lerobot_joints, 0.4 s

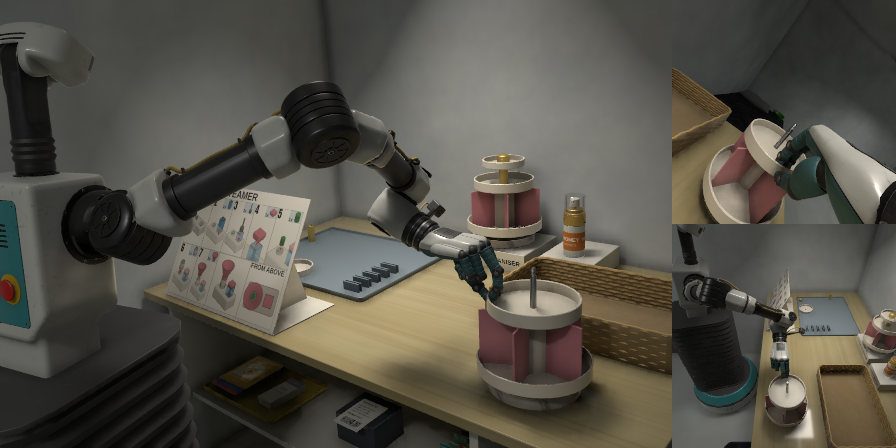R joints -26 123 91 -120 88 -54, 370 -642 962, -10 -47 -88, -20 -85 48, 0, tips 14 39 124, 24 53 125, 7 55 125, -10 41 58, -20 37 57. Torso joints 260. Base. Camera -616 -928 1399, 83 48 -28, 48 -87 -9
{"j1.pos": -26.3, "j2.pos": 122.9, "j3.pos": 90.8, "j4.pos": -120.5, "j5.pos": 87.5, "j6.pos": -54.2, "grip.pos": 0, "thumb_x.pos": 14.4, "thumb_y.pos": 39.3, "thumb_z.pos": 123.8, "index_x.pos": 23.8, "index_y.pos": 53.2, "index_z.pos": 125.2, "middle_x.pos": 7.1, "middle_y.pos": 55.1, "middle_z.pos": 125.5, "ring_x.pos": -9.6, "ring_y.pos": 40.6, "ring_z.pos": 58.4, "little_x.pos": -20.1, "little_y.pos": 37.4, "little_z.pos": 57.1, "t1.pos": 260.2, "forward.pos": 0.0, "left.pos": 0.0, "turn_left.pos": 0.0}

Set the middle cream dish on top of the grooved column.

{"j1.pos": -26.3, "j2.pos": 123.1, "j3.pos": 90.7, "j4.pos": -120.4, "j5.pos": 87.5, "j6.pos": -54.2, "grip.pos": 33, "thumb_x.pos": 15.1, "thumb_y.pos": 19.3, "thumb_z.pos": 123.9, "index_x.pos": 23.7, "index_y.pos": 71.8, "index_z.pos": 125.2, "middle_x.pos": 6.9, "middle_y.pos": 72.8, "middle_z.pos": 125.5, "ring_x.pos": -9.6, "ring_y.pos": 40.6, "ring_z.pos": 62.4, "little_x.pos": -21.1, "little_y.pos": 38.4, "little_z.pos": 58.1, "t1.pos": 260.2, "forward.pos": 0.1, "left.pos": 0.0, "turn_left.pos": 0.0}
